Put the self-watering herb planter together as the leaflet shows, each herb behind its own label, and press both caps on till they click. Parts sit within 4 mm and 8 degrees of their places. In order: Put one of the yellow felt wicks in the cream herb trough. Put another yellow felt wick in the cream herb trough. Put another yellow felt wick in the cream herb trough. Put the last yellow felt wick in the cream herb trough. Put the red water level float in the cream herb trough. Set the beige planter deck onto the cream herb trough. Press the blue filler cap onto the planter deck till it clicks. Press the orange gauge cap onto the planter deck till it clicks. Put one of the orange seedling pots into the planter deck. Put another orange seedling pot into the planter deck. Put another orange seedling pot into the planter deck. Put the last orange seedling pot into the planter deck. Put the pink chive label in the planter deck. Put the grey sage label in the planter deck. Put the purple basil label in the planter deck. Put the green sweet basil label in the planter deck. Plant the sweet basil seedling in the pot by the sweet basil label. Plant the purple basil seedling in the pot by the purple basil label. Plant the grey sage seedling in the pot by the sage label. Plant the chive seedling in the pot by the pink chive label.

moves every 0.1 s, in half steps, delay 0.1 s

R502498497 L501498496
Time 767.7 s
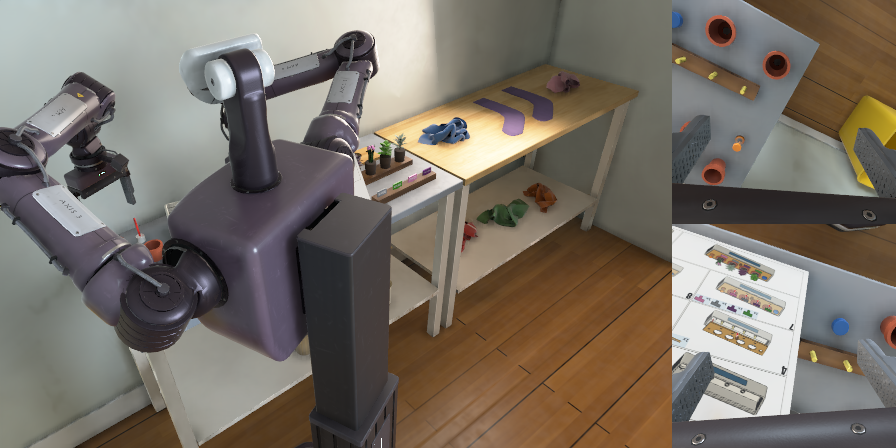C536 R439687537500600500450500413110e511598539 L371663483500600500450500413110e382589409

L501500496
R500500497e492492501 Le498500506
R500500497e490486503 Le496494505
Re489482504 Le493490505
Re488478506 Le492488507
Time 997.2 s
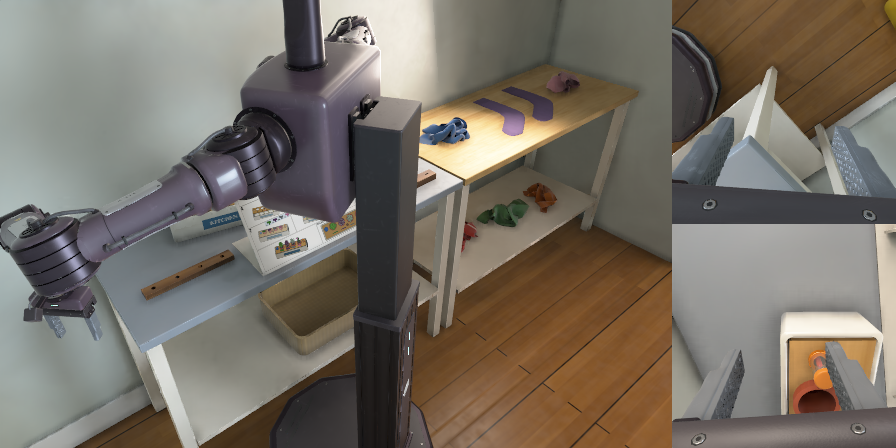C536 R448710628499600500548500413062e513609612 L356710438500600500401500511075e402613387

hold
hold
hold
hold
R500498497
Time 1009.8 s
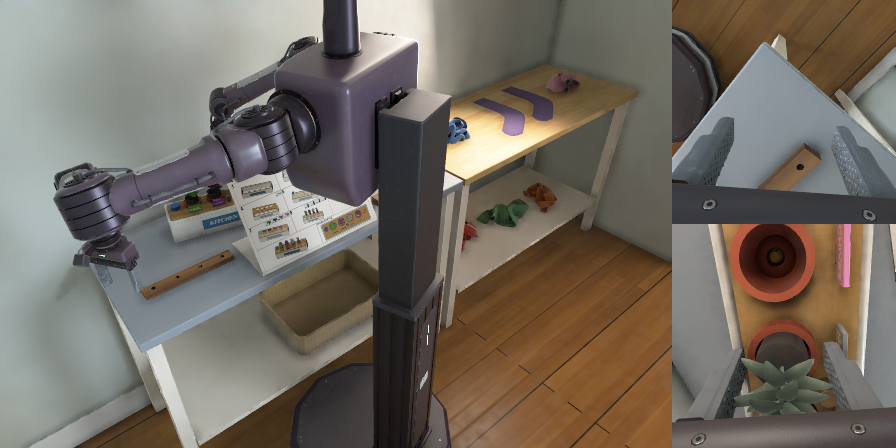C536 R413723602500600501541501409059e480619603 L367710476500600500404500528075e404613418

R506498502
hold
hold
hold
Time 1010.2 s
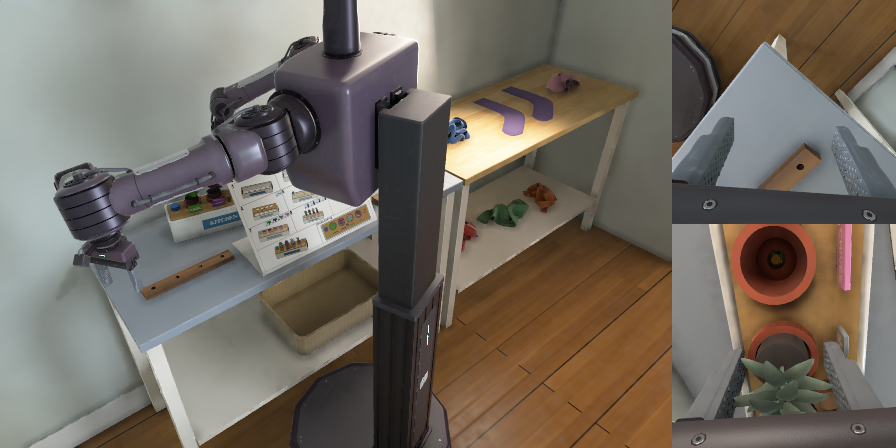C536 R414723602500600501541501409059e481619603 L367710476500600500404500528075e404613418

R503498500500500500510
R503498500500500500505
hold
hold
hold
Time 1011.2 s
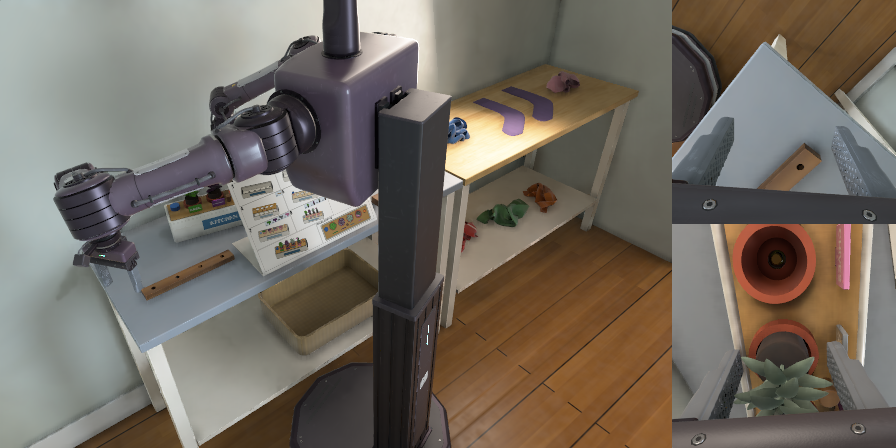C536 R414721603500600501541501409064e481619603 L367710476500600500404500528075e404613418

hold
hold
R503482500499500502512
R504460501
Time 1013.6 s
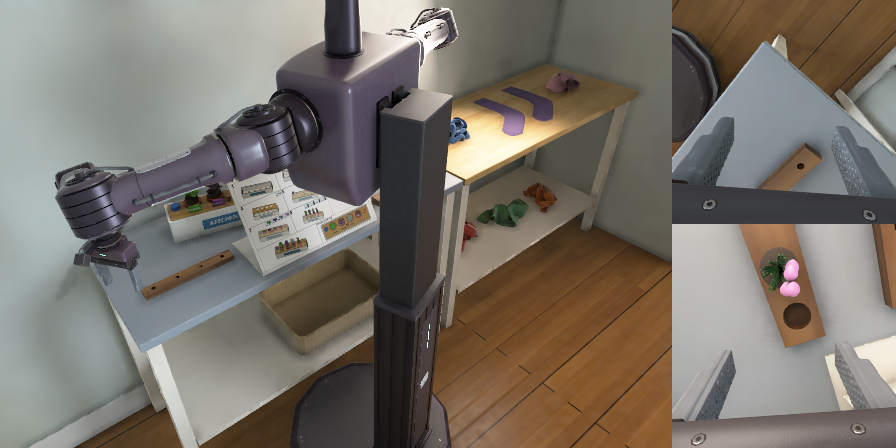C536 R512709647499600500540500408076e568606613 L367710476500600500404500528075e404613418

R557506524
R537510514
R517506507
R506500502
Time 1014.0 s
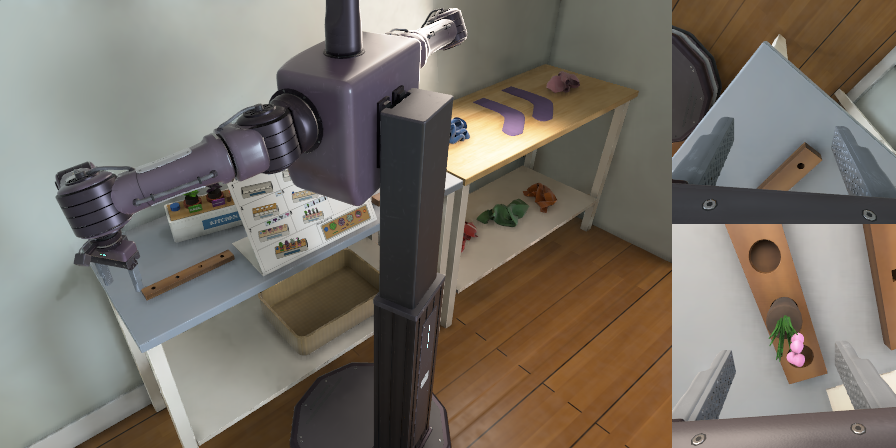C536 R523711652499600500540500409076e573606610 L367710476500600500404500528075e404613418

hold
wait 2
R501498496
R499498494
hold
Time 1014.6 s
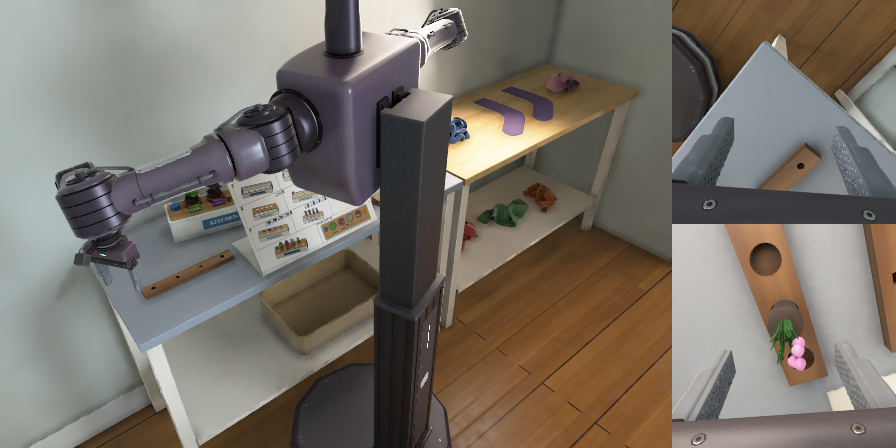C536 R523711652499600500540500408076e573606610 L367710476500600500404500528075e404613418

R500498497
hold
hold
R501502498498500499500
R501508498
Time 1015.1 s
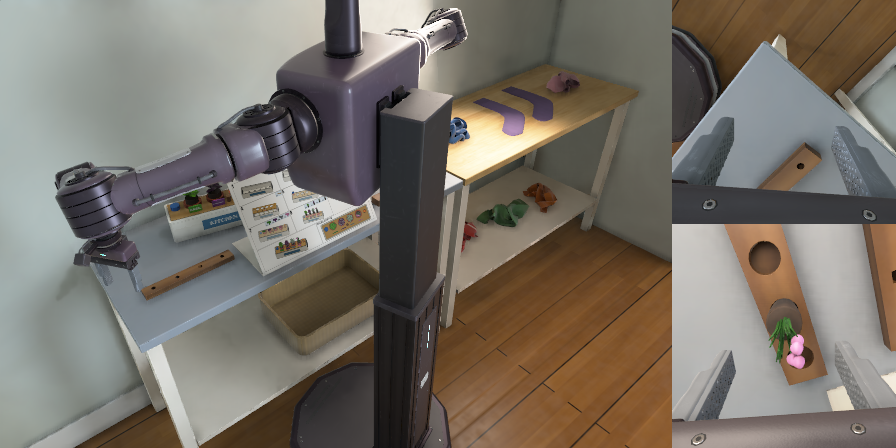C536 R523711652500600500540500408076e573606610 L367710476500600500404500528075e404613418

R501528498
R501550496
R502558497
R501558498
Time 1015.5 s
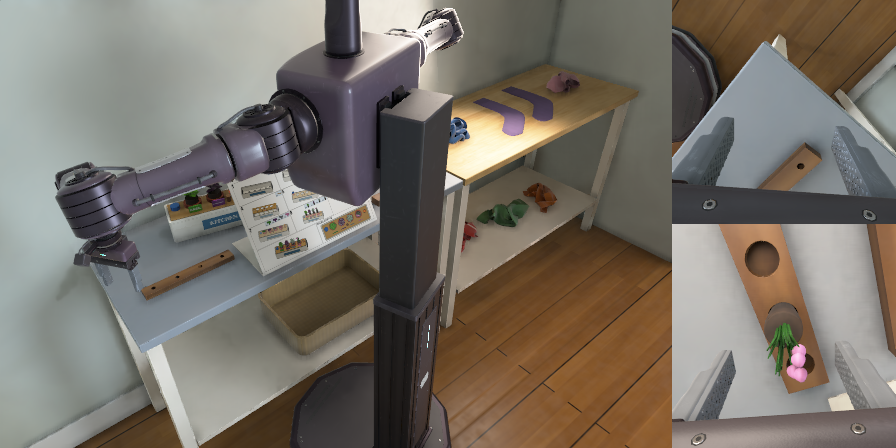C536 R523717652500600499540499408076e570607612 L367710476500600500404500528075e404613418

R501558498
R501554498
R501536498
R501518496
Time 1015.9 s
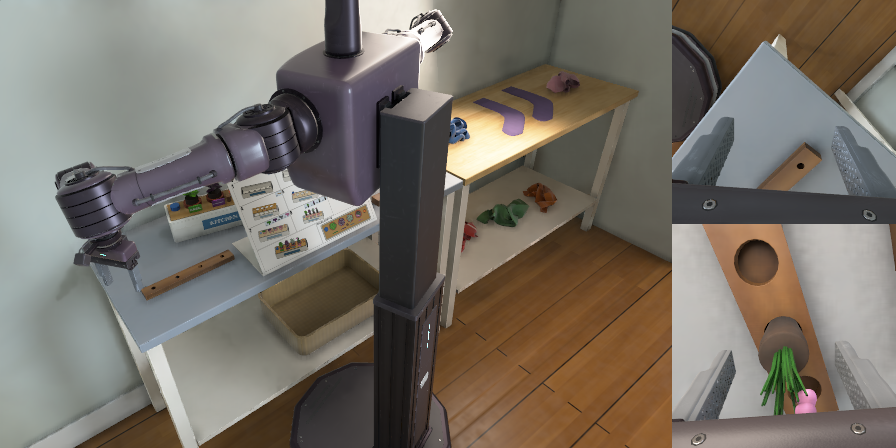C536 R523731652500600499540499408076e563609616 L367710477500600500404500528075e404613418

hold
R502500497
R501498498
hold
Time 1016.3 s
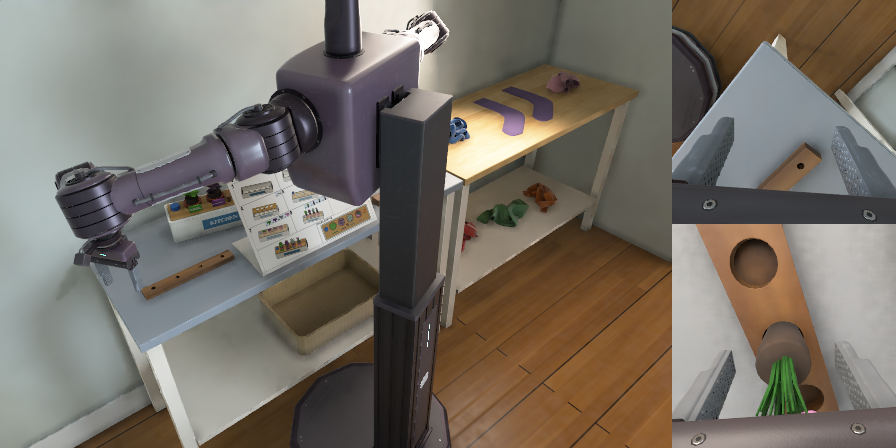C536 R523733651500600499540499408076e562610616 L367710476500600500404500528075e404613418

hold
hold
R501498498500500500496
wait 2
R500498497501500498496
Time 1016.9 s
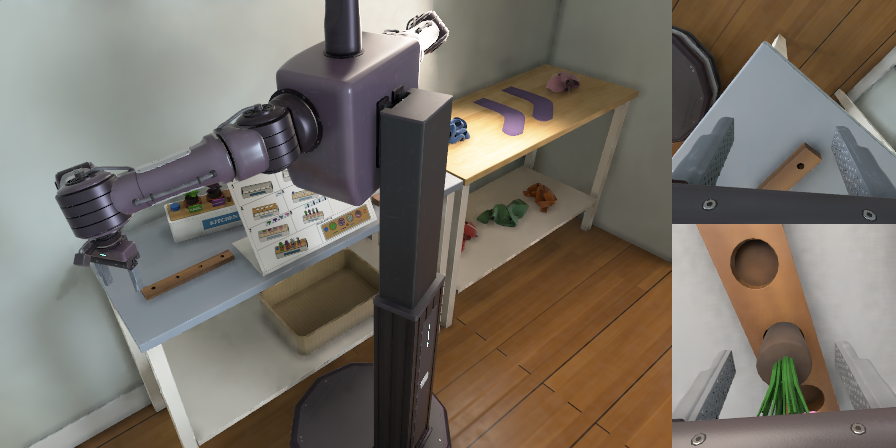C536 R523733652500600499540499408072e562610616 L367710476500600500404500528075e404613418

hold
R500498497500500500496
hold
R501500498502500501496
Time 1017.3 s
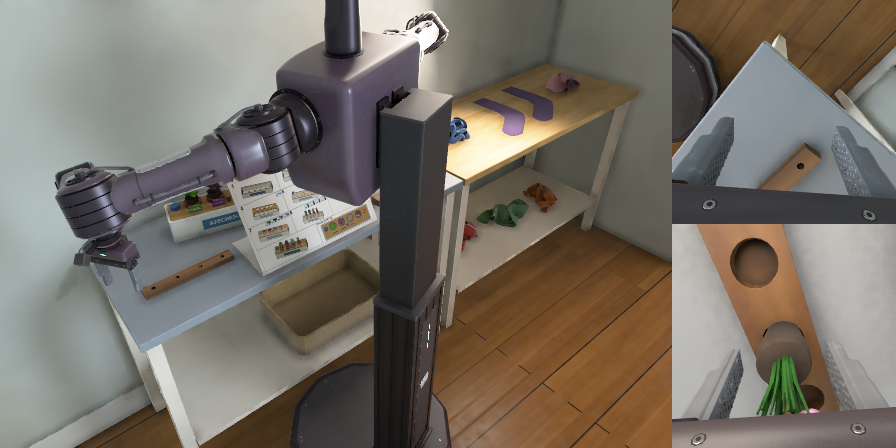C536 R523733652501600499540499408064e561610616 L367710476500600500404500528075e404613418

hold
R502498497500500500496
hold
R501498498500500500496
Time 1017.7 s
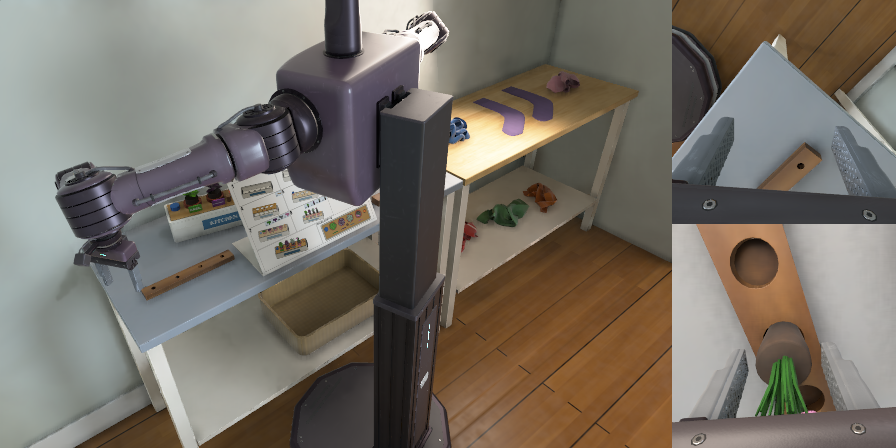C536 R523733651500600500540500408056e562610616 L367710476500600500404500528075e404613418

hold
R501498498500500500496
hold
R501498498500500500496
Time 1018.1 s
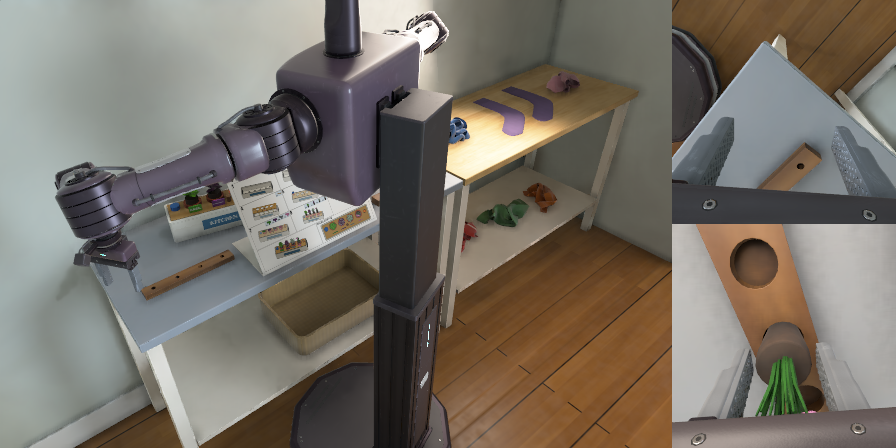C536 R523733652501600500540499408048e562610616 L367710476500600500404500528075e404613418

hold
R501498498500500500496
hold
R500498497500500500496
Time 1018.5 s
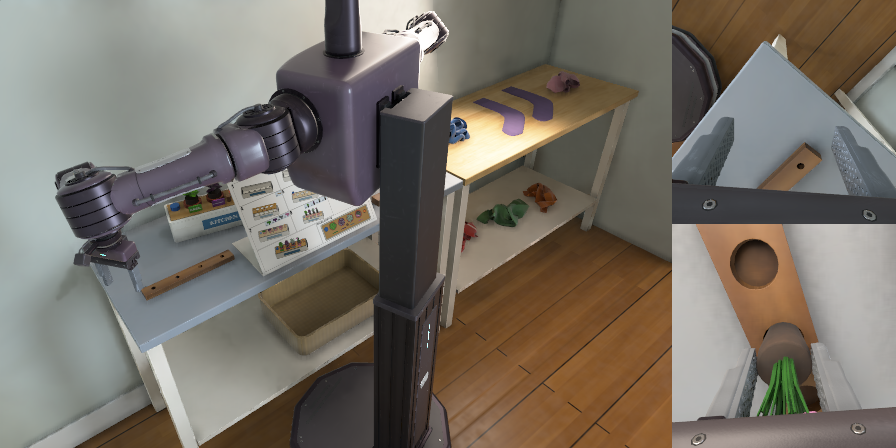C536 R523733652501600499540499408040e561610616 L367710476500600500404500528075e404613418

hold
R501498498502500501496
hold
R502498497500500500500
hold
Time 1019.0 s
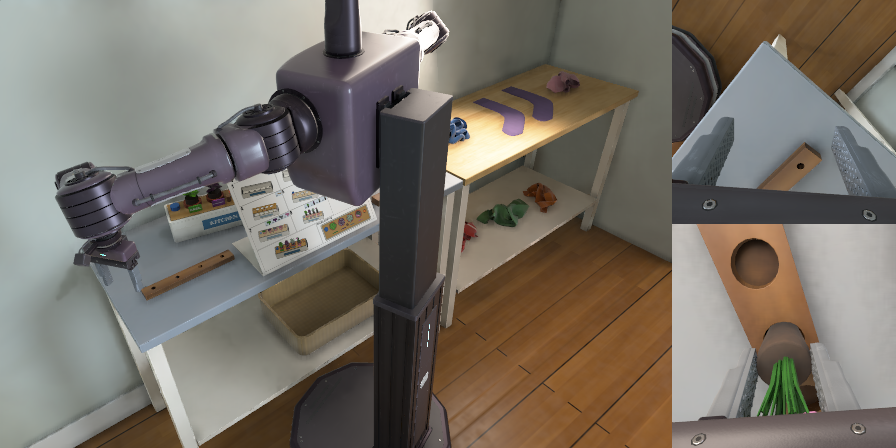C536 R523733652500600500540500408039e562610616 L367710477500600500404500528075e404613418

hold
R500478497
R496456495
R473444486
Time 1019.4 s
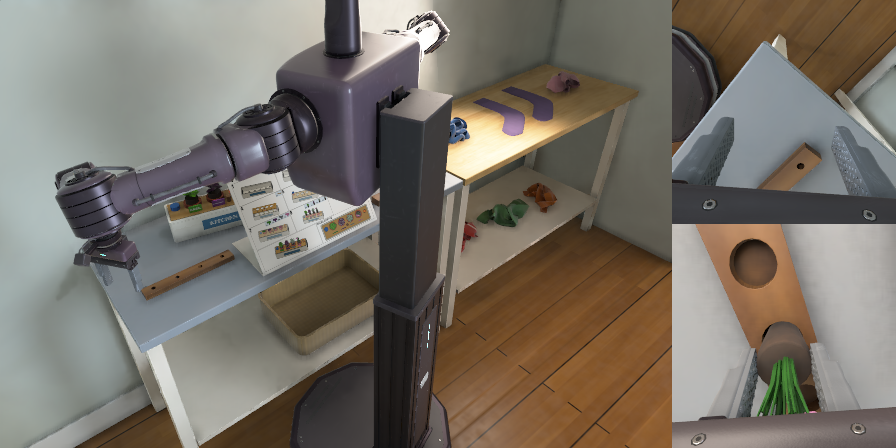C536 R523732651500600500540499408039e563609616 L367710477500600500404500528075e404613418

R444442472
R414448458
R393456450
R384462446e435500529
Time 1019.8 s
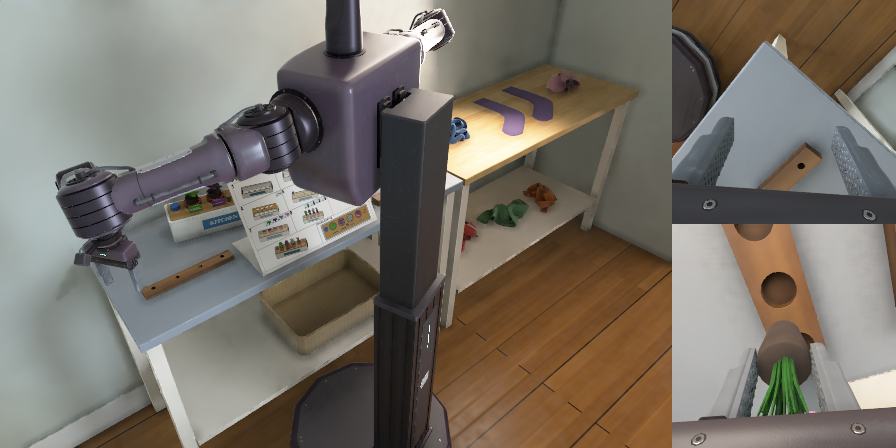C536 R511720646500600500540500408039e564608615 L368710476500600500404500528075e404613418

R386464446e425496530
R386460446
R389460445
R388462447
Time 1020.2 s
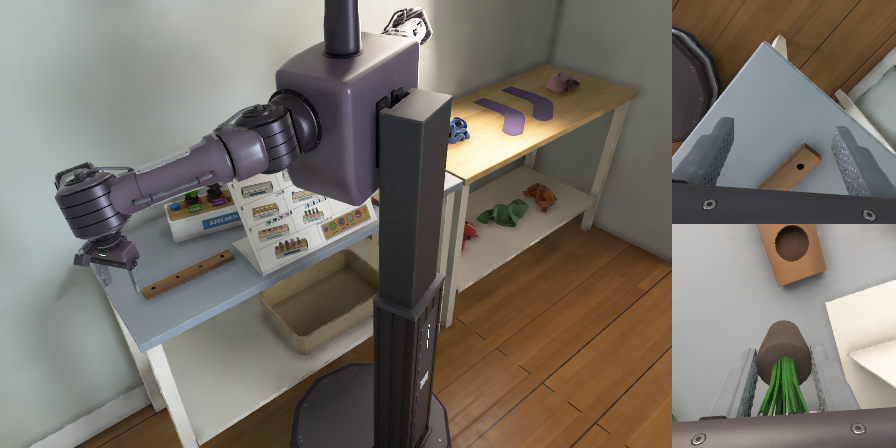C536 R485712635501600500540500408039e549607621 L367710477500600500404500528075e404613418

R388462447
R386462446
R386464446e390490495
R385474447e383488485
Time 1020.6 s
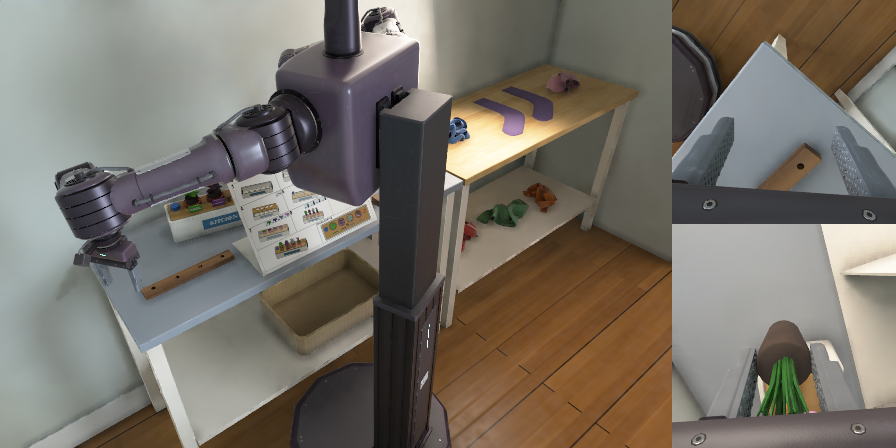C536 R463704625500600500540500408039e529607624 L367710476500600500404500528075e404613418

R388488447e378486474
R403512453e390500468
R425530464e410514468
R458540480
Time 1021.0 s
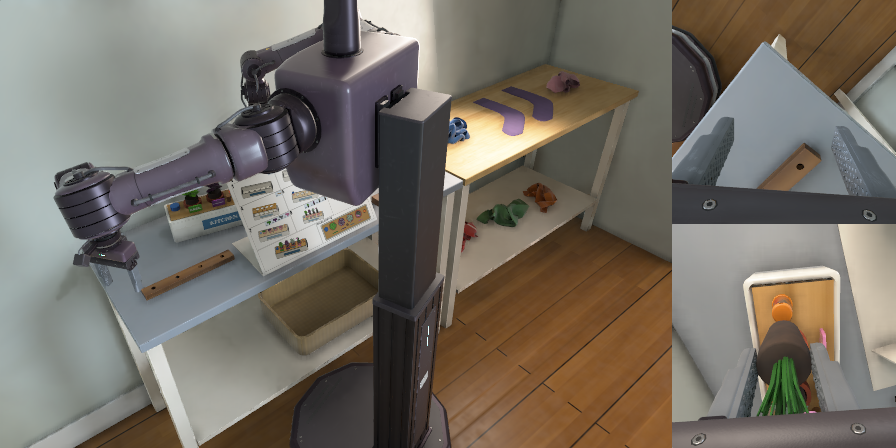C536 R436702612501600500540499408039e504605619 L367710476500600500404500528075e404613418

R483536493
R498522499
hold
hold
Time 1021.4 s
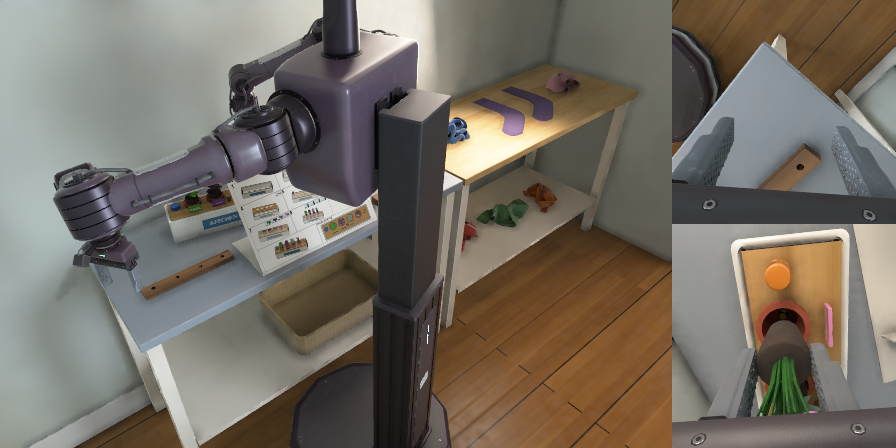C536 R429709610501600500540499408039e496609615 L367710476500600500404500528075e404613418

hold
hold
hold
hold
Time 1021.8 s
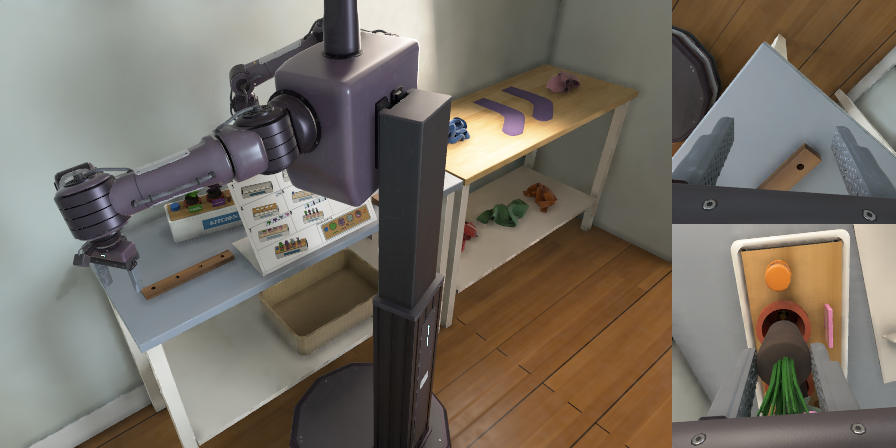C536 R429709610500600500540500408039e496609615 L367710476500600500404500528075e404613418

R506498502
hold
hold
hold
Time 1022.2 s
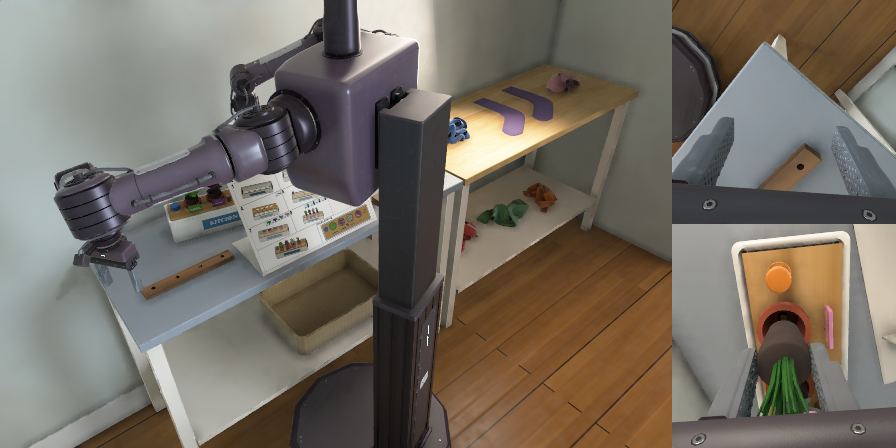C536 R429709610500600500540500408039e497609616 L367710476500600500404500528075e404613418

R502506501
R502514501500500497500
R502526501
R502538501
R504546501
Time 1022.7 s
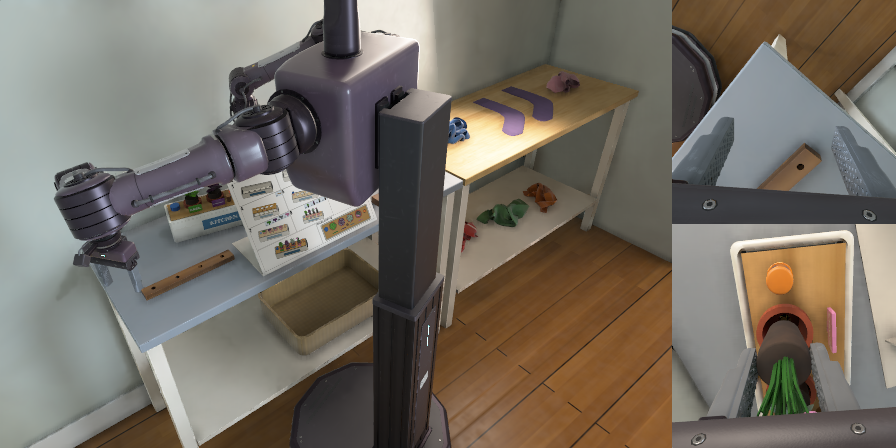C536 R429712610502600499540499408039e495611615 L367710476500600500404500528075e404613418

R504542501
R504530501
R503518500
R503508500
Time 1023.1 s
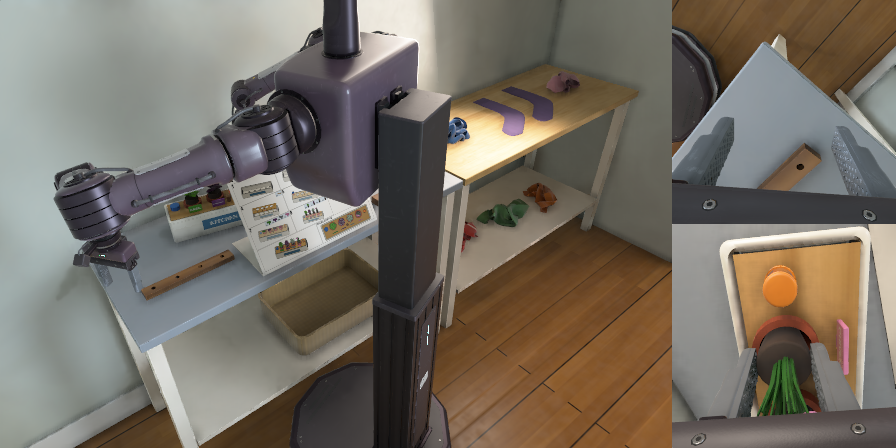C536 R429721610502600499540499408039e493615613 L367710476500600500404500528075e404613418

R503502500
hold
hold
R503500500500500500515
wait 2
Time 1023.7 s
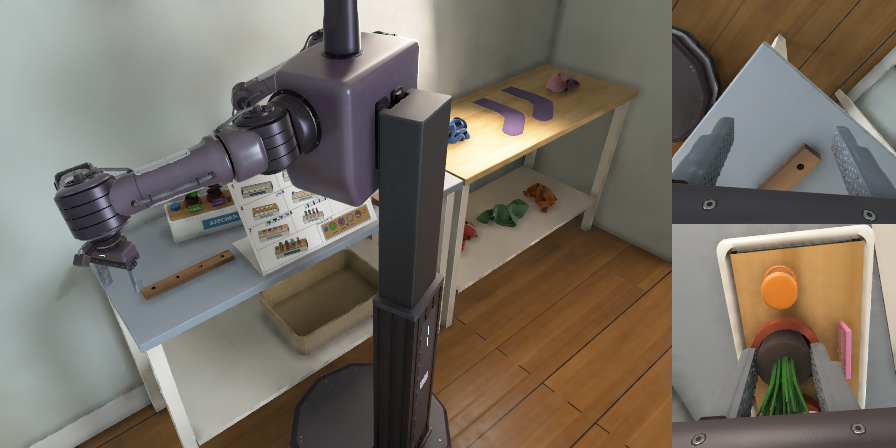C536 R429723610502600500540499408039e493616613 L367710476500600500404500528075e404613418

hold
hold
hold
hold
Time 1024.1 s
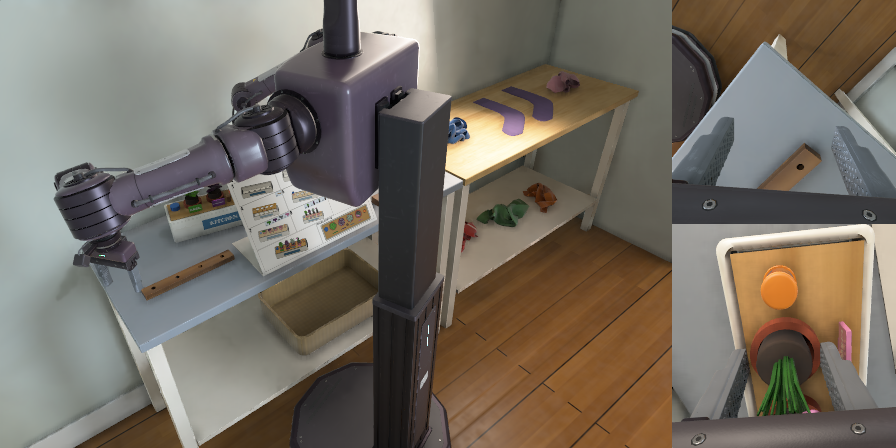C536 R429723610502600500540499408054e493616613 L367710476500600500404500528075e404613418

hold
R504478501
R504456501
R502430501e507460507
R507412500
